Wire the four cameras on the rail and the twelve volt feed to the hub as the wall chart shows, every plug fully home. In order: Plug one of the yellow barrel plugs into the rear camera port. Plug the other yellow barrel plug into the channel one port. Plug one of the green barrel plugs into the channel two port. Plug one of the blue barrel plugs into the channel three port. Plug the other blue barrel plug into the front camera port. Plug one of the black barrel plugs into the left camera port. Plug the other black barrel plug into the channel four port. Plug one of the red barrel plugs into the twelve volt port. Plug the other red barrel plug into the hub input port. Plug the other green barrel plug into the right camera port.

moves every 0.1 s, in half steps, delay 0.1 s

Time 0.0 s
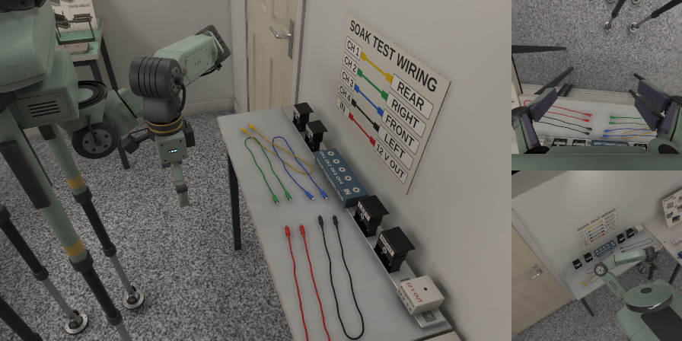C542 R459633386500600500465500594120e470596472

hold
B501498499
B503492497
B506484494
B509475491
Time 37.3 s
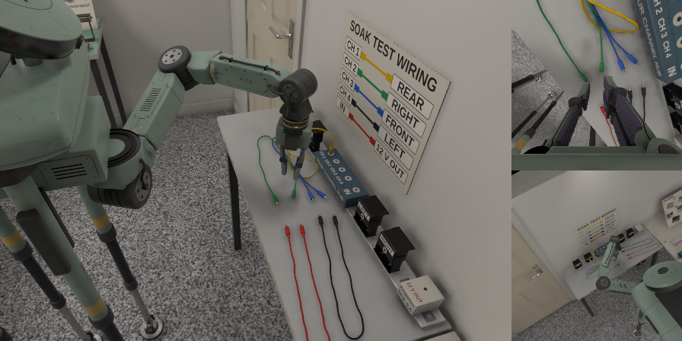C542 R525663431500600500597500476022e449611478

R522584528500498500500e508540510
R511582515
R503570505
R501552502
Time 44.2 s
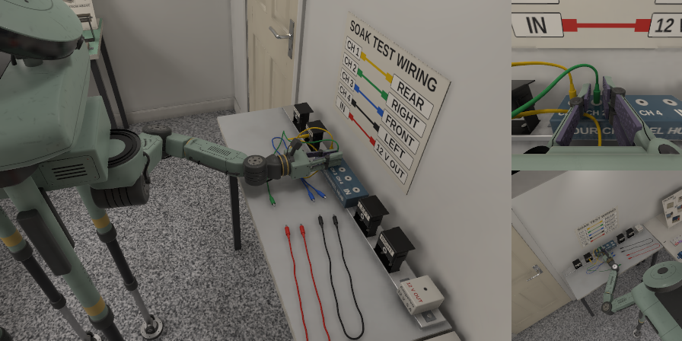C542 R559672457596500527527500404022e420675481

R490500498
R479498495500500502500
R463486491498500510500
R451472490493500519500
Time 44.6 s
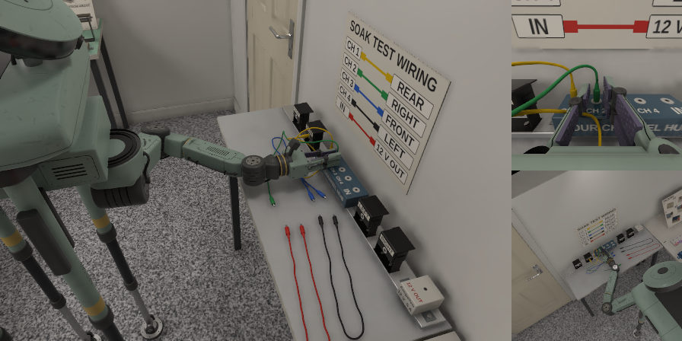C542 R557672456596500526526500404022e418675481

R449452489490500532500
R453438490489500545500e489308526
R460434486485498550500
R465436483481496551500
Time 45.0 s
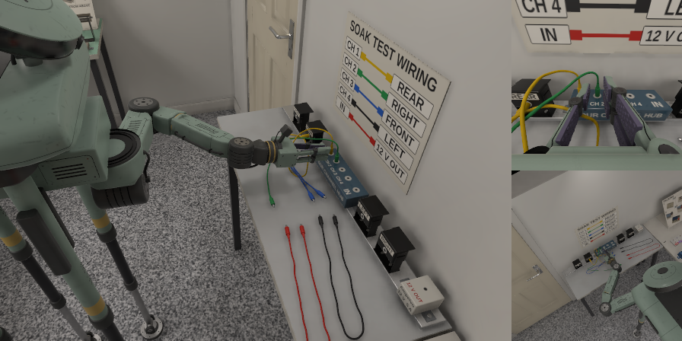C542 R547663454594522526527500404022e413649487

R472444481474494547500
R484456473460484544500e527384474
R496474466447472538500e560456490
R506492458442460535500e587486497
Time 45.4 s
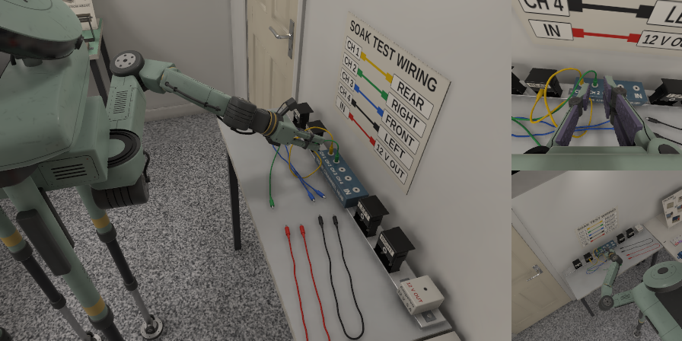C542 R541652450580555523533491406022e415615483

R511504457440452532500e593484492
R513504456445446531500e600490488
R511504457449444532500e602506487
R510506459454440534500
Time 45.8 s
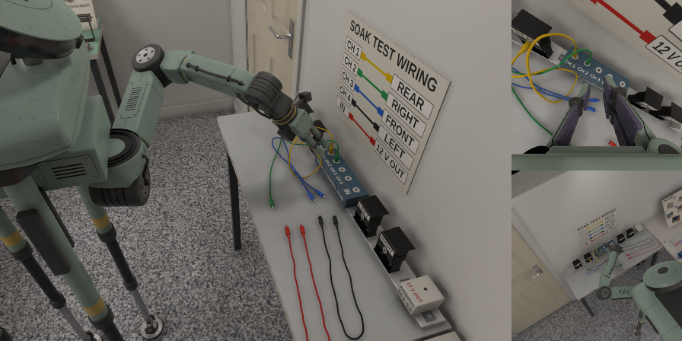C542 R543651442558580517565467432022e433612481

R510506459458436535500
R511504457464436536500e597504469
R511506457470434538500e598510465
R510508461476436539500e587498458
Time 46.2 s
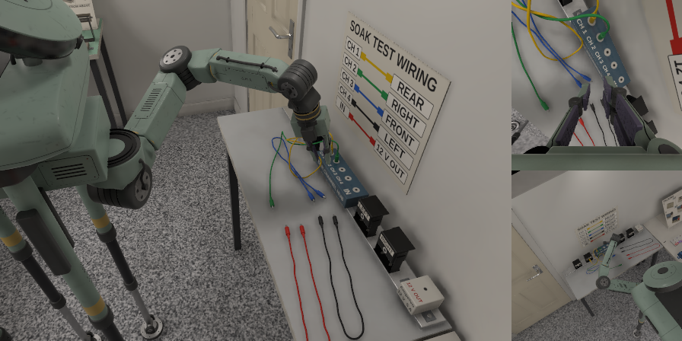C542 R545652433530595509594473478022e453612477

R509504465483440535500e568486457
R505502472489454526500e550488465
R504502483494470517500
R502500492
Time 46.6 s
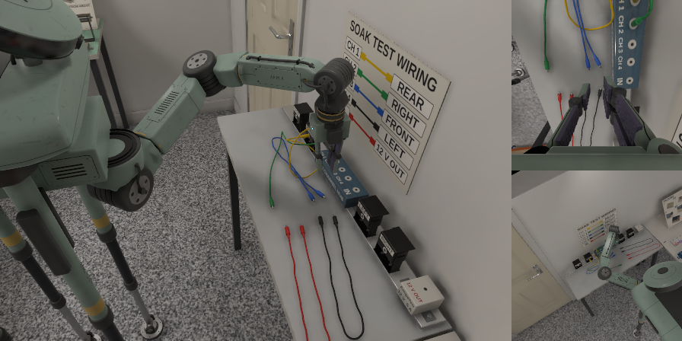C542 R547653426504600502598496520022e468611469

R500500498500496502500
R500500500
R500500500500500500500
R501502502500498500495
R500510510498490500500
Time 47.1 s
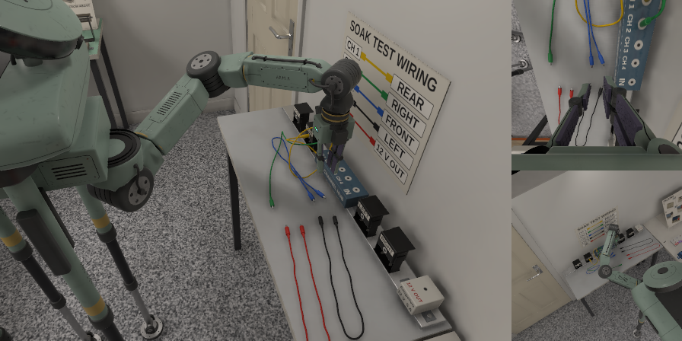C542 R547653425500600501596500527022e470611467

R498524524498476500500
R498544541498460500500
R498562551500450500500e474516522
R497576545500454500500e478520521
